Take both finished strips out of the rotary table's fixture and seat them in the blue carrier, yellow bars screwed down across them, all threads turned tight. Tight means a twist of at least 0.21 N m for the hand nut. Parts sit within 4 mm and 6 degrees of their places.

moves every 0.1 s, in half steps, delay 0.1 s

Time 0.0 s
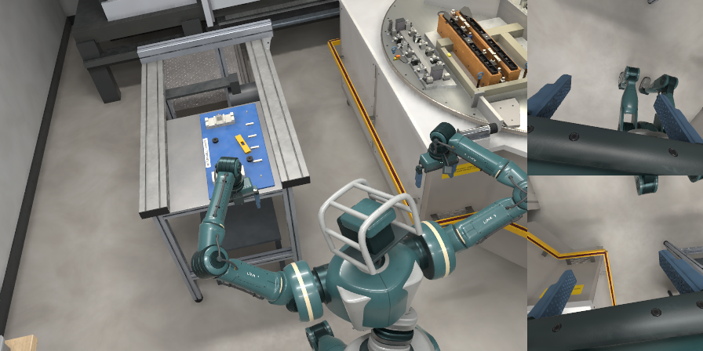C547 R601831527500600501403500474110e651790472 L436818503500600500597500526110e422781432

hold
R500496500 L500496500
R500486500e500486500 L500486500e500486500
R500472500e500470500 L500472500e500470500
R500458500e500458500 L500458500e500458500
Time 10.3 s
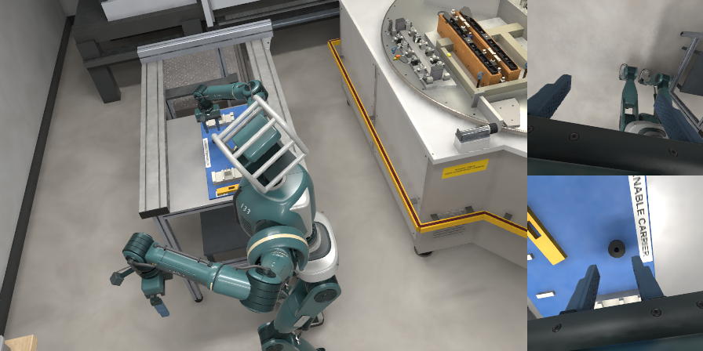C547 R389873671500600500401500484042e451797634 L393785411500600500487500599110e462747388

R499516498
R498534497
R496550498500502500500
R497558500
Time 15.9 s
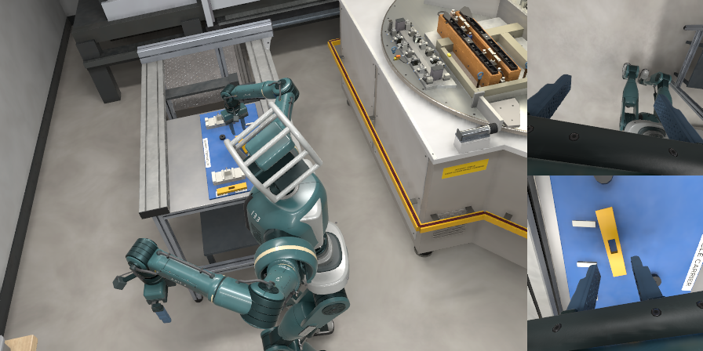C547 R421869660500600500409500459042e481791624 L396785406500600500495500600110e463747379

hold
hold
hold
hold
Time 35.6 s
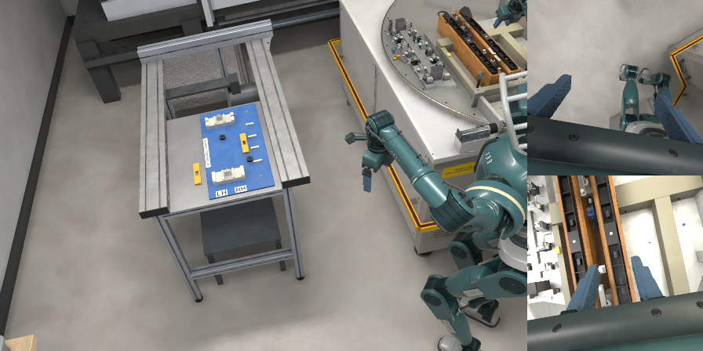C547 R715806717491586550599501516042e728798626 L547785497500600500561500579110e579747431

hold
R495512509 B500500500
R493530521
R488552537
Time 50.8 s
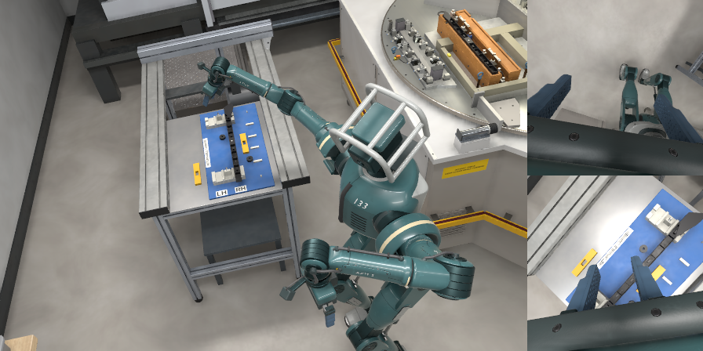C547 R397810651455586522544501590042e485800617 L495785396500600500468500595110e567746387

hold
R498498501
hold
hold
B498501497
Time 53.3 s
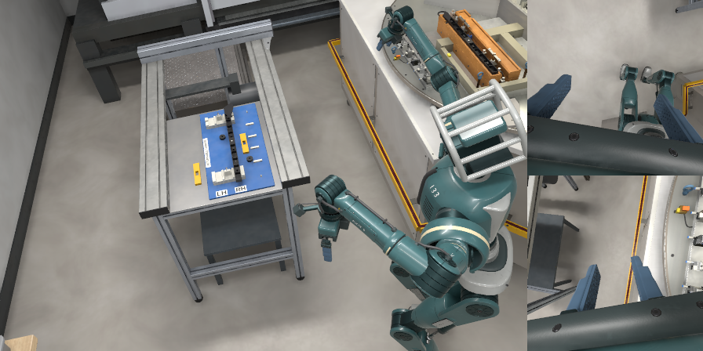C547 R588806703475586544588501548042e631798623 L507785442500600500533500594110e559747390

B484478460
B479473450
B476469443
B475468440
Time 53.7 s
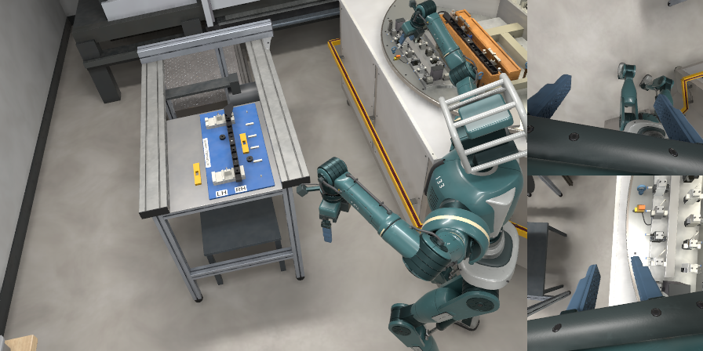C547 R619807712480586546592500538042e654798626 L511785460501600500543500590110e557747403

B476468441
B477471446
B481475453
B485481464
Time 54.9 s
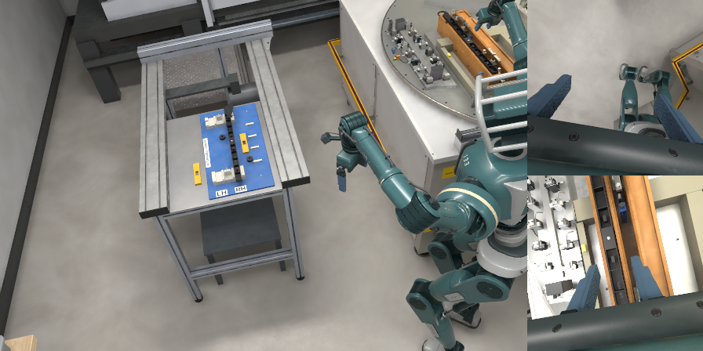C547 R694807717492586550599500515042e708798625 L529785499500600500564500577110e559747432

R496512508
R493530518
R485552532
R479568542
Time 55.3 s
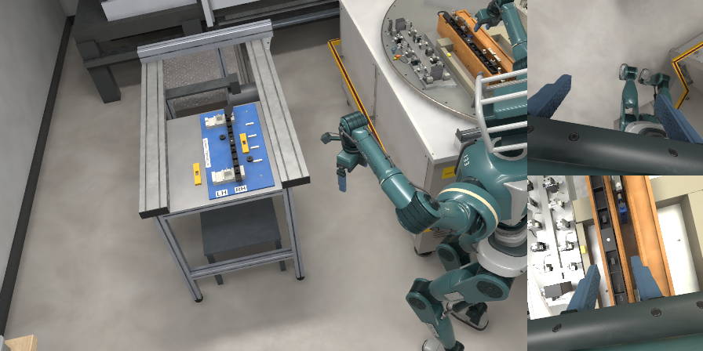C547 R694810718492586550599500515042e707798626 L529785499500600500564500577110e559747432

R479572539
R486566531
R492552519
R497540510
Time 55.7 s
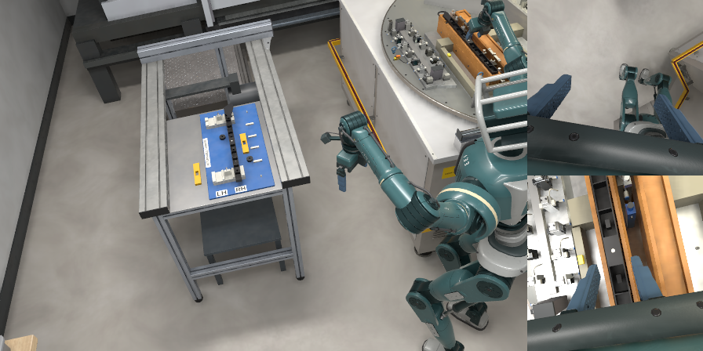C547 R690824726492587549599501515042e701801628 L529785499500600500564500577110e559747432

R500526503
R500516500
R502508499
R502502499499500498500
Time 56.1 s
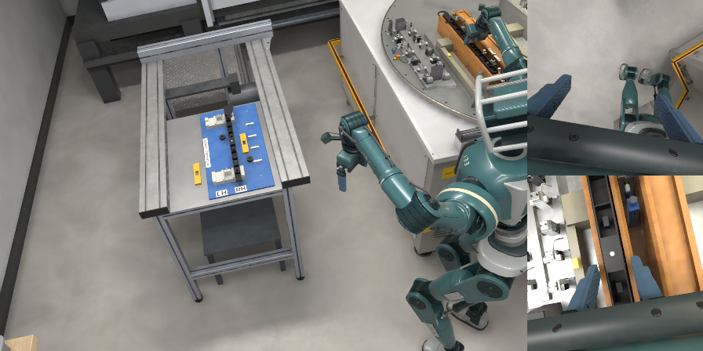C547 R689830727492587549599500515042e701803628 L529785499500600500564500577110e559747432

R500500500
R498500501500500500473
R500500500
hold
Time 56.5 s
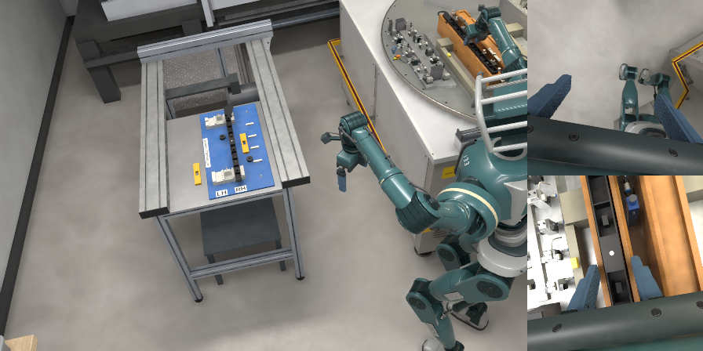C547 R689831727492587549599500515039e700803628 L529785499500600500564500577110e559747432

hold
hold
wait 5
R497500500
hold
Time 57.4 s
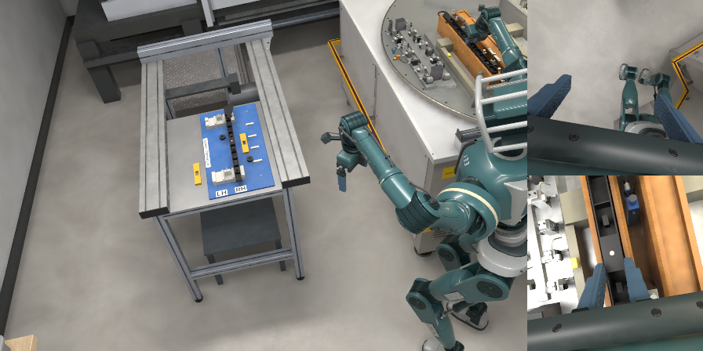C547 R690831727492587549599500515025e701803628 L529785499500600500564500577110e559747432

hold
hold
R500496500
R500488500
R499470498
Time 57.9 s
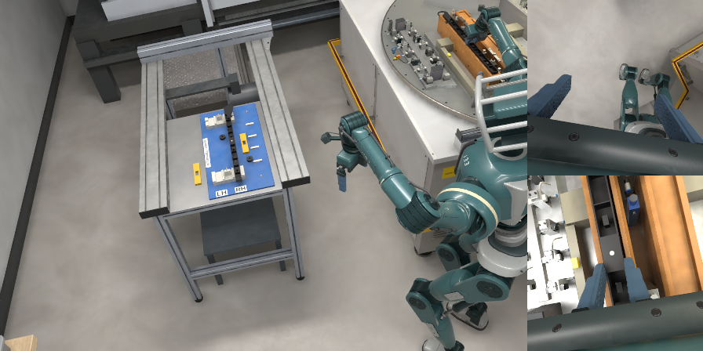C547 R689831727492587549599500515025e701803628 L529785499500600500564500577110e559747432

R499454496
R500438490
R503434485
R504446482502498499500
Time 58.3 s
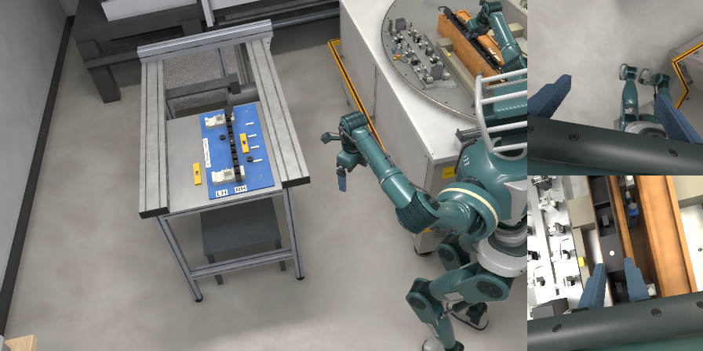C547 R689822726492587549599500515025e699799629 L529785499500600500564500577110e559747432

R505464484
R503482490
hold
hold
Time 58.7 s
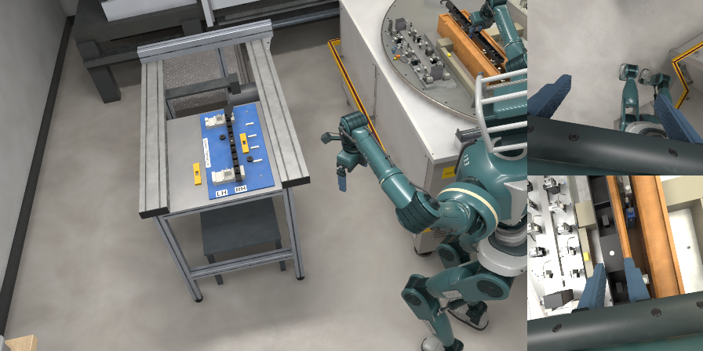C547 R690813723493586550599499516025e701798628 L529785499500600500564500577110e559747432

hold
B502502501
B506507504
B512514508
B518522513
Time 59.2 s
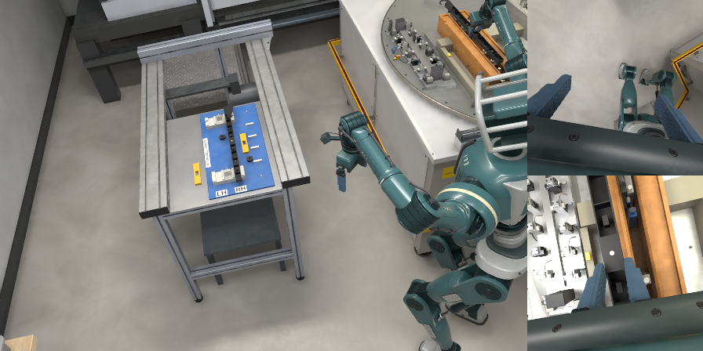C547 R688813723492586550599500516025e699798628 L528784499500600500563500577110e558747432

B523528516
R497498500 B526532518
B528533519
B529534520
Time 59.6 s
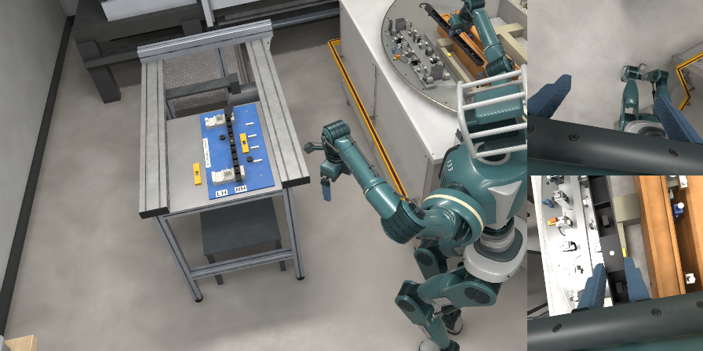C547 R664813721490586549598500520025e680798627 L514785490500600500560500580110e548747425

B527532519
B524529517
B519523514
B514517510
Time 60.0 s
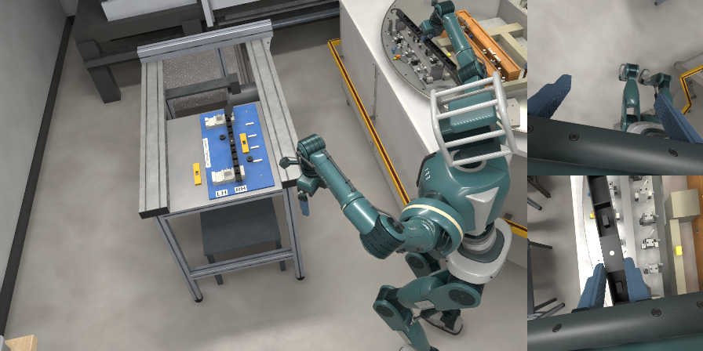C547 R634813718488586549597499526025e655798625 L497785479501600500555500583110e534747416

B508509505
B504504502
B505502503
B511505506
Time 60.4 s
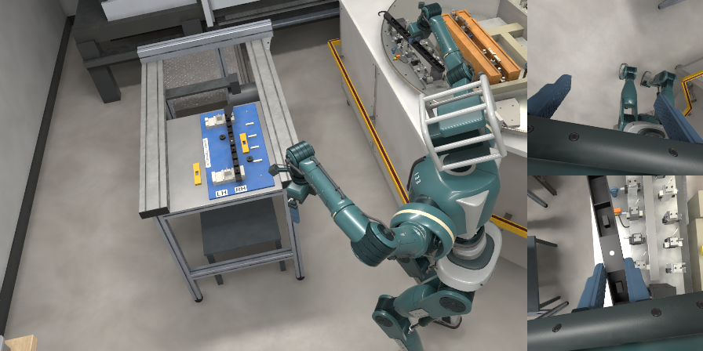C547 R623813717487586548596499528025e646798624 L491785475501600500554500584110e530747413

B518509509
B525514512
B531517515
B536520518
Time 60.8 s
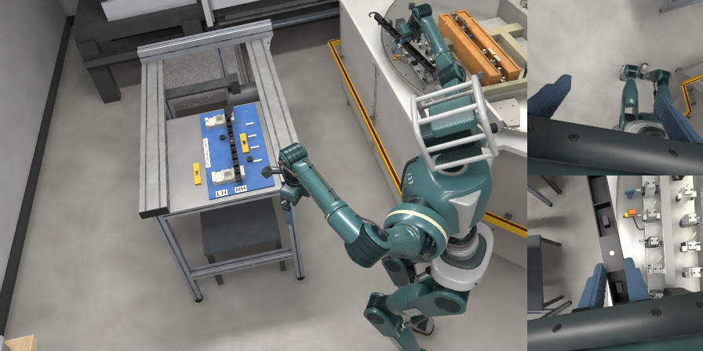C547 R611813718485586548595500530025e636798626 L485785473500600500552500586110e524747411

B541523521
B546525524
B551528526
B554530527
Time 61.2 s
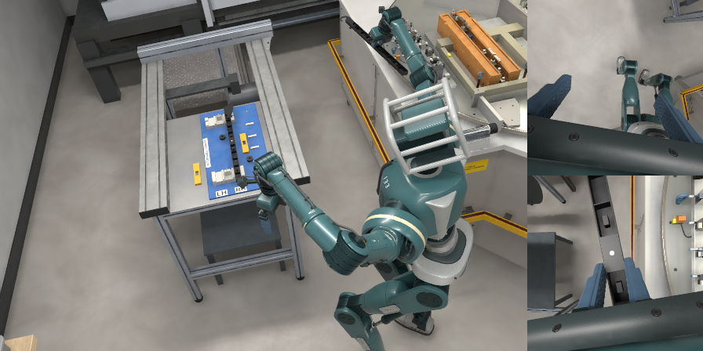C547 R578813719482586547593500536025e608798628 L467785466500600500546500589110e510747407

B557532529
B560533531
B562534532
B564536532
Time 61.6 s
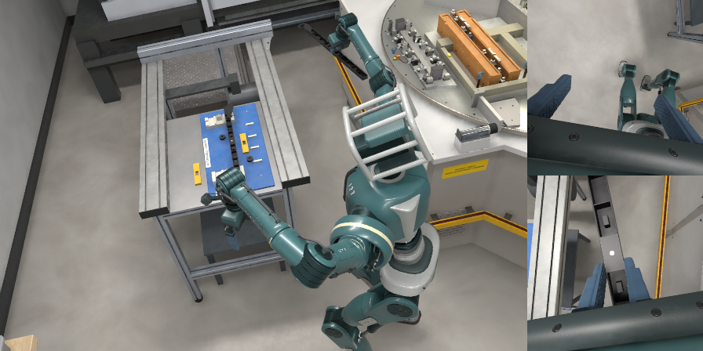C547 R531813716478586545590500544025e569798628 L442785455500600500539500592110e490747400

B564536532
B565536533
B564536533
B564536533
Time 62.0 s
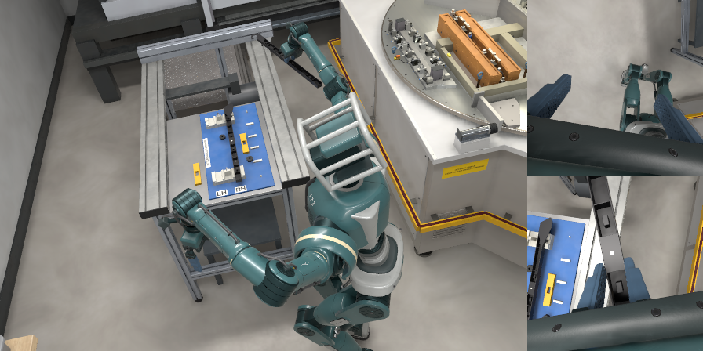C547 R479813708474586543585499552025e525798625 L415785440500600500530500596110e468747390

B562534531
B559533530
B556531529
B553529527
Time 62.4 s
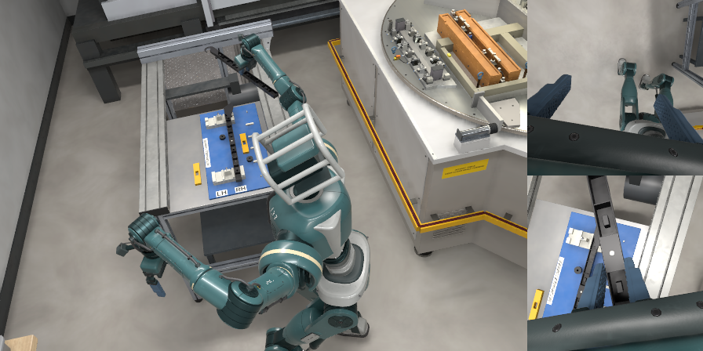C547 R429813696470587540580499560025e483798617 L390785423500600500520500598110e448747378

B549527525
B544524522
B539521520
B534518517
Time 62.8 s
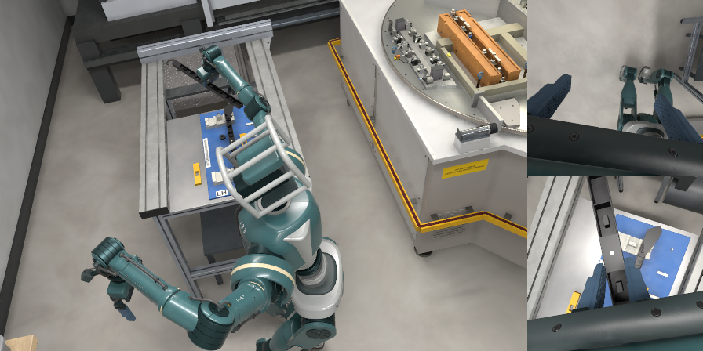C547 R390813683468587538575499566025e450798609 L372785408501600500513500599110e433747368

B528515515
B522512511
B516508508
B510505505
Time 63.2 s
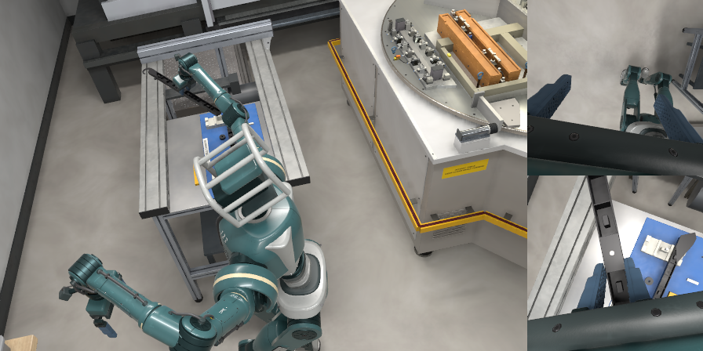C547 R368813674466587537572499569025e431798602 L362785398501600500509500600110e425747361

hold
hold
hold
hold
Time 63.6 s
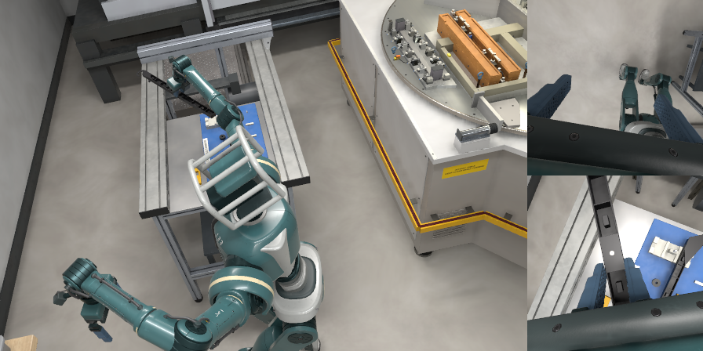C547 R363813672465586536572499570025e427798601 L360785397500600500508500600110e423747360

hold
hold
hold
R509516495500506500500
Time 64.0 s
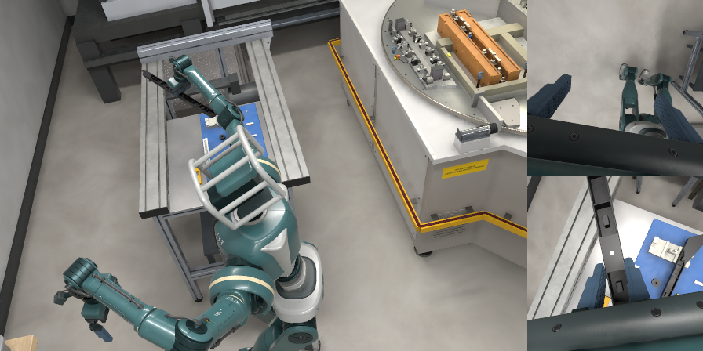C547 R364813672465586536572500570025e427798601 L360785397500600500508500600110e424747360

R517536489500512500500
R532564483500522500500
R542586472500530500500
R547600466502534499500
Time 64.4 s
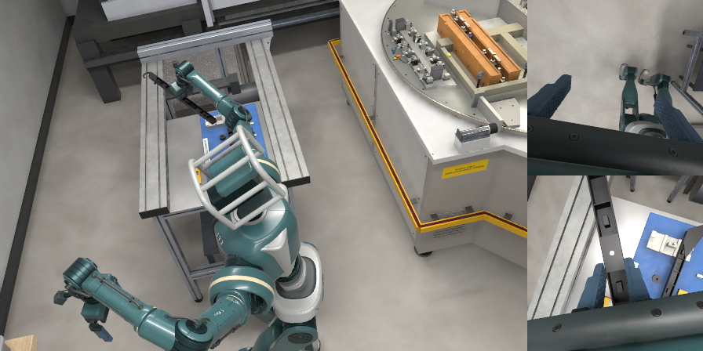C547 R367821670469586540578499563025e437802603 L360785397500600500508500600110e423747360

R549608462500534500500
R551610461498534501500
R552610462500536500500e543476497
R550608464500536500500
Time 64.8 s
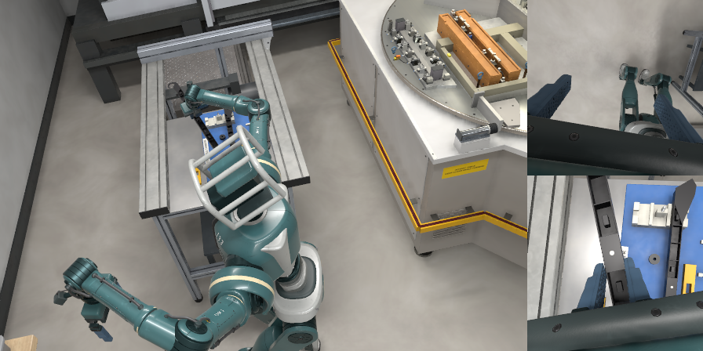C547 R377844662479586546591500542025e456796604 L360785397500600500508500600110e423747360

R546606464500534500500
R539598469500528500500
R528582478500520500500
R516556488500510500500
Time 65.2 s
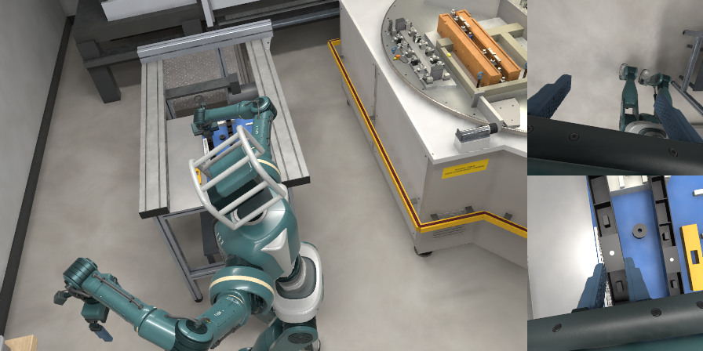C547 R386866655490586549598500520025e459795604 L360785397500600500508500600110e423747360

R506532495
R502512499
hold
hold
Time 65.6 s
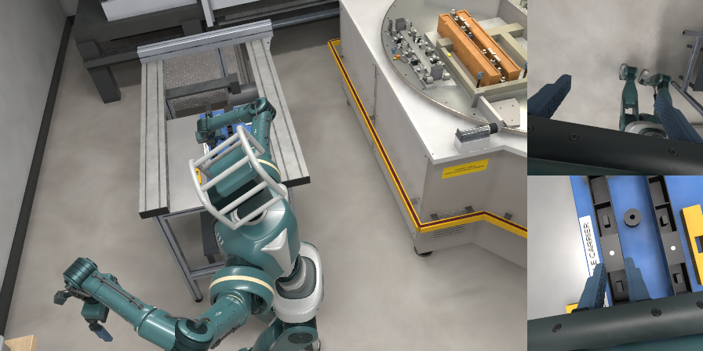C547 R389875653492587549599500515025e458796604 L360785397500600500508500600110e423747360

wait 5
R503502498501500504500
R505504494500500510500
R507508489497500515500
R504510489498500520500
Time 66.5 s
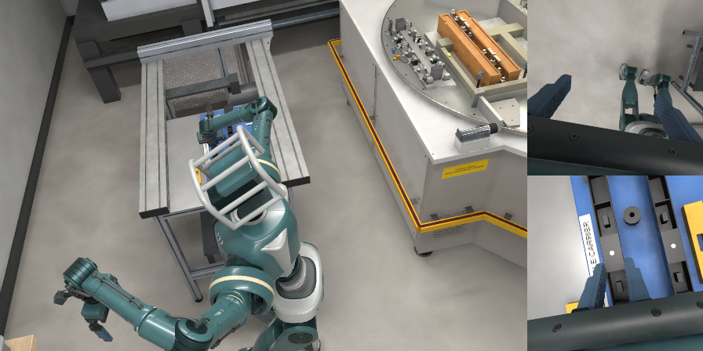C547 R389875652488586549599505515025e459795604 L360785397500600500508500600110e423747360

R499512493497498522500
R499512498497498522500
R499514498
R500516500
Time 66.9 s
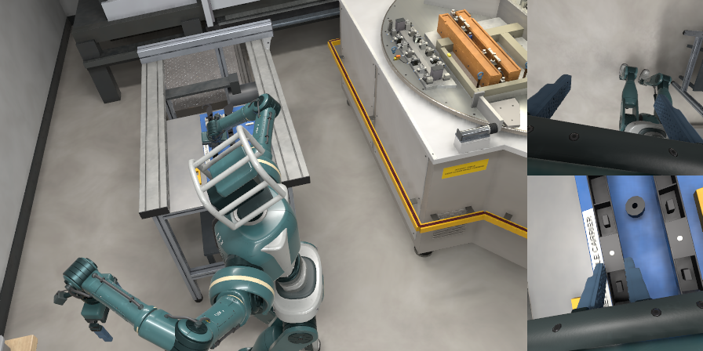C547 R390878651475585546597520516025e463791603 L360785397500600500508500600110e423747360

R503512500
R507504502502500499500
R504502502505500486500
R500506500506502475500
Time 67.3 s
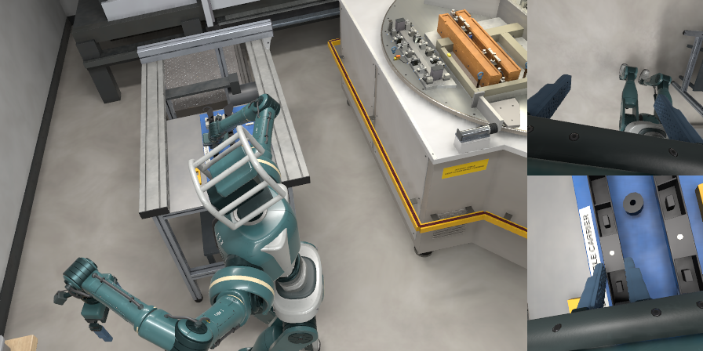C547 R390880650475585546597520516025e462791603 L360785397500600500508500600110e423747360

R496508498504502472500
R496506498502502476500
R496502498502500486500
hold
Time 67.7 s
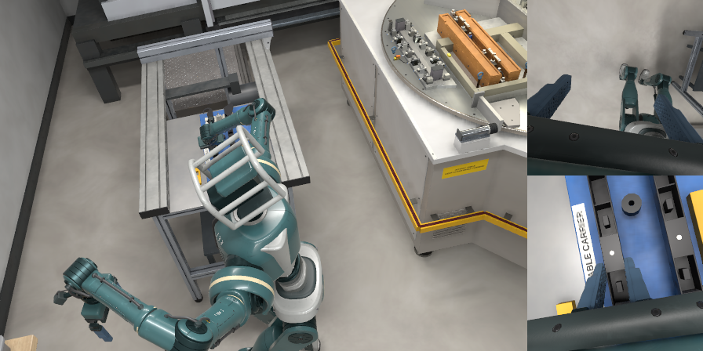C547 R389882650491587549599501516025e457797604 L360785397500600500508500600110e423747360

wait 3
R498502501
hold
hold
R499502498
hold
hold
R500504500500500500517
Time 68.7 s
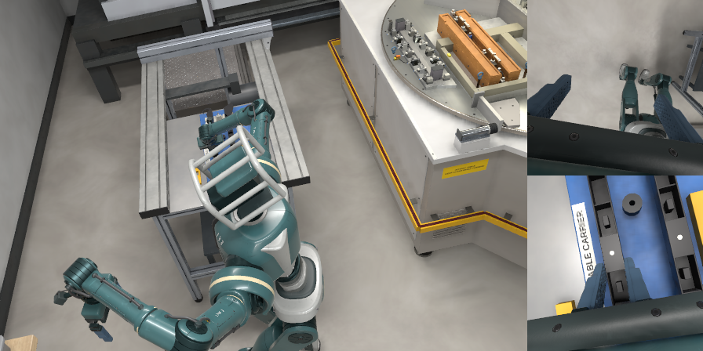C547 R389882650492587549599500516025e457798604 L360785397500600500508500600110e423747360

hold
hold
hold
R500492500
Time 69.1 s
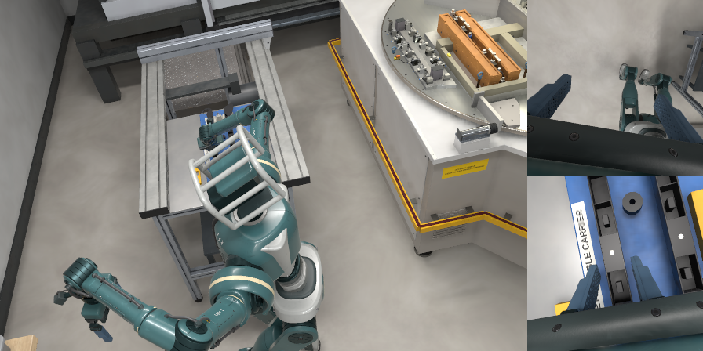C547 R389882650492587549599500516042e456798604 L360785397500600500508500600110e423747360

R500482500
R491472489494500499500
R479468470485502497500
R463474443472500496500
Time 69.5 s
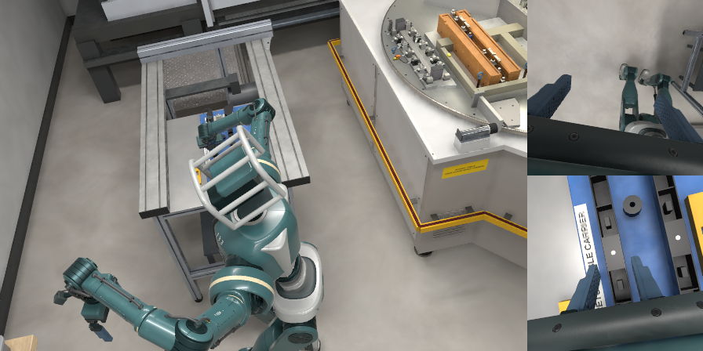C547 R388879649492587548599500516042e457797604 L360785397500600500508500600110e423747360

R445490413459500493500
R433502398452500494500
R431506394451500492500
R442504409457500493500
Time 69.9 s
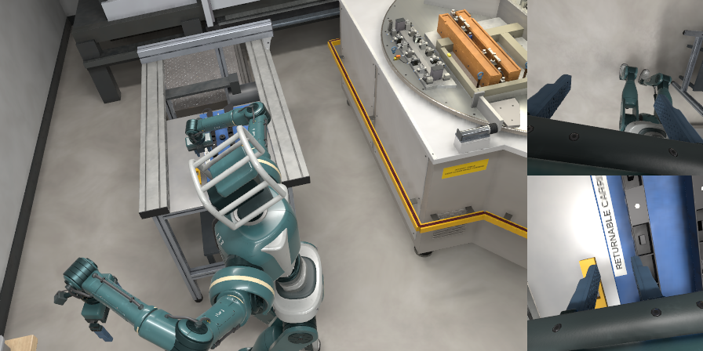C547 R378876633496597524599500516042e451802604 L360785397500600500508500600110e423747360

R458502433469500496500
R478500462483500498500
R491500485492500499500
R498500497
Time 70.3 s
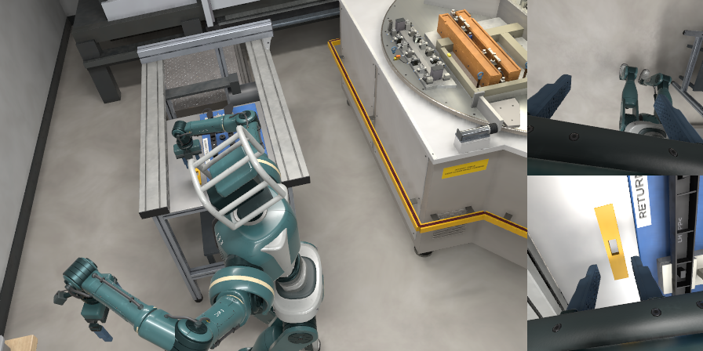C547 R369876619500600501599500516042e442809604 L360785397500600500508500600110e423747360

hold
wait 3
R501500502
hold
hold
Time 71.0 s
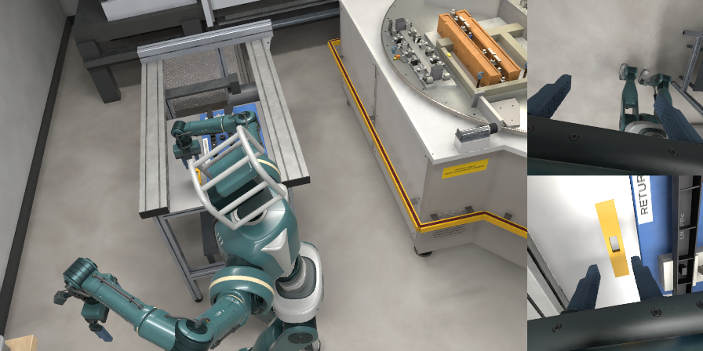C547 R369876618500600500599500516042e442809604 L360785397500600500508500600110e423747360

hold
R500516500
R503534500
R503552500
R501560502
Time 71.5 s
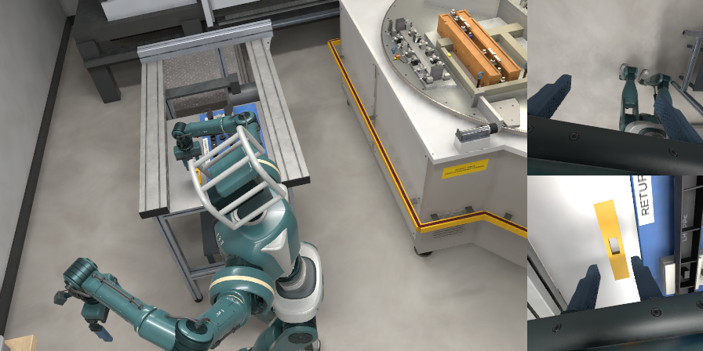C547 R369879618500600500599500516042e441810603 L360785397500600500508500600110e423747360

R500554500
R500540500
R501524502503500500500
R500516500
